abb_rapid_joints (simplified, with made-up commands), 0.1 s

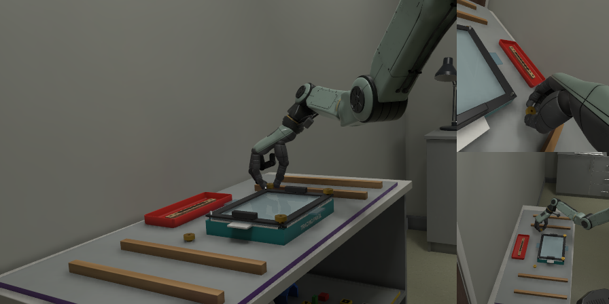R joints 62 38 57 34 -80 -69, 488 -528 65, 0 0 -100, 100 9 0, 15, tips 20 40 148, 31 74 150, 8 73 149, -13 49 71. Torso joints 665. Base. Camera 274 880 370, 23 -96 -15, -97 -22 -6
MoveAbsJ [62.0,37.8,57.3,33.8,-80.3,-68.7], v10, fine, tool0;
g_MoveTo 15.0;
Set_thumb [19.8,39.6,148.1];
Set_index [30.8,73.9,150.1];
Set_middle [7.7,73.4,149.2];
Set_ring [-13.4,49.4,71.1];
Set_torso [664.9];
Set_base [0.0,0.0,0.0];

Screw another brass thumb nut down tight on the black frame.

MoveAbsJ [62.4,43.9,49.9,36.3,-87.8,-81.6], v300, fine, tool0;
g_MoveTo 0.5;
Set_thumb [20.8,54.3,143.4];
Set_index [29.0,65.4,147.6];
Set_middle [7.6,65.8,146.3];
Set_ring [-13.4,50.4,68.1];
